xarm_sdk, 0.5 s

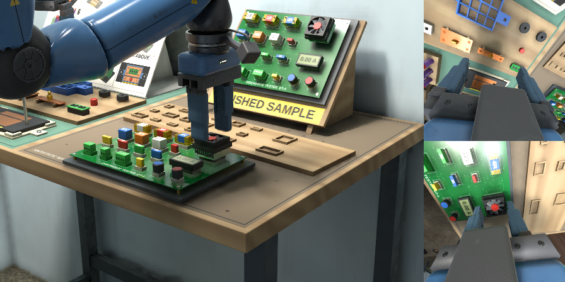R 415 -306 890, 1 -1 -100, 100 -9 1, 47. L 532 174 956, 9 -1 -100, 14 -99 2, 94. Base. Camera -413 -874 1217, 78 53 -33, 56 -83 -2
right.set_servo_cartesian([414.7, -305.6, 890.0, 179.7, 0.4, 84.9])
right.set_gripper_position(425)
left.set_servo_cartesian([532.2, 174.1, 956.5, 178.9, -4.9, 8.1])
left.set_gripper_position(850)
base.move(0.0, 0.0, 0.0)

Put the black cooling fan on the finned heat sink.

right.set_servo_cartesian([382.7, -339.0, 911.4, 180.1, 0.4, 59.5])
right.set_gripper_position(770)
left.set_servo_cartesian([532.2, 174.2, 956.5, 178.9, -4.9, 8.1])
base.move(0.0, -0.1, 0.0)
